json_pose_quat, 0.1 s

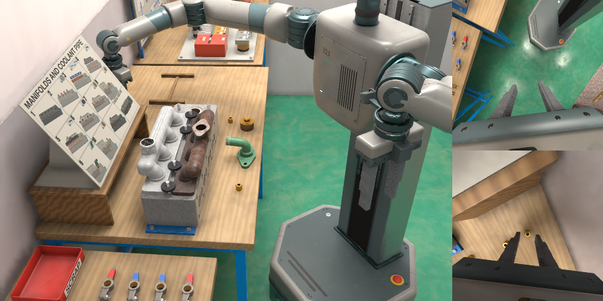R 600 -634 55, -1 0 -100, 35 -94 0, 40. L 354 402 289, 0 0 -100, -100 2 0, 58. Base. Camera 955 901 970, -36 -71 -60, -88 48 -4
{"right": {"position": [0.600, -0.634, 0.055], "rotation": [0.000, -0.984, -0.176, 0.003], "gripper": 0.040}, "left": {"position": [0.354, 0.402, 0.289], "rotation": [0.001, -0.701, 0.713, -0.001], "gripper": 0.058}, "base": [0.000, 0.000, 0.000]}

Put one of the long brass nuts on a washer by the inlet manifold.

{"right": {"position": [0.600, -0.634, 0.046], "rotation": [0.000, -0.940, -0.340, 0.003]}, "left": {"rotation": [0.000, -0.701, 0.713, -0.001]}}
